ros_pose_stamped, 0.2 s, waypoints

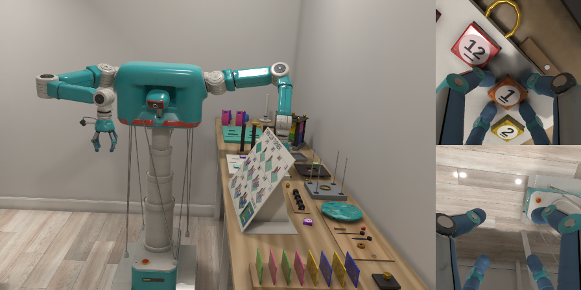R 410 -196 127, 0 0 -100, -78 62 0, 67, tips 0 -40 123, 41 0 123, 0 40 123, -40 0 123. L 295 581 34, 0 0 -100, 0 100 0, 42, tips 0 27 123, 28 0 123, 0 -28 123, -26 0 123. Base. Camera 2081 199 665, -96 5 -29, 3 100 6
right_pose: {position: {x: 0.4096, y: -0.1957, z: 0.1269}, orientation: {x: -0.433, y: 0.901, z: 0.001, w: 0.003}}
right_gripper: {position: 0.0667}
right_thumb: {thumb_x: 0.0000, thumb_y: -0.0403, thumb_z: 0.1232}
right_index: {index_x: 0.0408, index_y: 0.0000, index_z: 0.1231}
right_middle: {middle_x: 0.0000, middle_y: 0.0398, middle_z: 0.1226}
right_ring: {ring_x: -0.0401, ring_y: 0.0000, ring_z: 0.1229}
left_pose: {position: {x: 0.2946, y: 0.5807, z: 0.0343}, orientation: {x: 0.000, y: -1.000, z: 0.002, w: 0.000}}
left_gripper: {position: 0.0420}
left_thumb: {thumb_x: 0.0000, thumb_y: 0.0273, thumb_z: 0.1231}
left_index: {index_x: 0.0278, index_y: 0.0000, index_z: 0.1230}
left_middle: {middle_x: 0.0000, middle_y: -0.0281, middle_z: 0.1231}
left_ring: {ring_x: -0.0264, ring_y: 0.0000, ring_z: 0.1230}
base: {forward: 0.0000, left: 0.0000, turn_left: 0.000}

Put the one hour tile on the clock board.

right_pose: {position: {x: 0.4099, y: -0.1962, z: 0.1267}, orientation: {x: -0.433, y: 0.901, z: 0.001, w: 0.003}}
right_gripper: {position: 0.0670}
right_index: {index_x: 0.0402, index_y: 0.0000, index_z: 0.1234}
right_middle: {middle_x: 0.0000, middle_y: 0.0402, middle_z: 0.1226}
right_ring: {ring_x: -0.0397, ring_y: 0.0000, ring_z: 0.1229}
left_pose: {position: {x: 0.2923, y: 0.5846, z: 0.0523}, orientation: {x: 0.000, y: -1.000, z: 0.002, w: 0.001}}
left_gripper: {position: 0.0474}
left_thumb: {thumb_x: 0.0000, thumb_y: 0.0286, thumb_z: 0.1231}
left_index: {index_x: 0.0291, index_y: 0.0000, index_z: 0.1225}
left_middle: {middle_x: 0.0000, middle_y: -0.0300, middle_z: 0.1226}
left_ring: {ring_x: -0.0278, ring_y: 0.0000, ring_z: 0.1225}
base: {forward: -0.0004, left: 0.0000, turn_left: -0.001}
